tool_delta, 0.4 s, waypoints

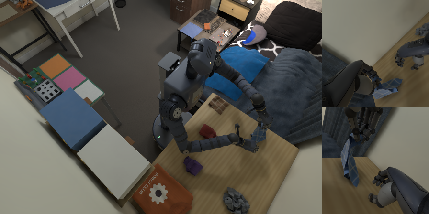R 599 1240 287, 34 94 0, 91 -33 -25, 30, tips 15 25 124, 21 69 126, 4 69 125, -13 70 121, -28 72 109. L 660 1143 400, 13 98 -16, -59 21 78, 0, tips 17 -46 121, 20 -59 125, 5 -58 125, -12 -53 122, -28 -55 109. Base. Camera 1310, -3 90 44, 100 3 0

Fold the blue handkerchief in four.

R541514532484501509499t500500500i500500500m500500500r500501500l500500500 L500500500t502478488i500518493m500508496r500500500l500500500 B500500500
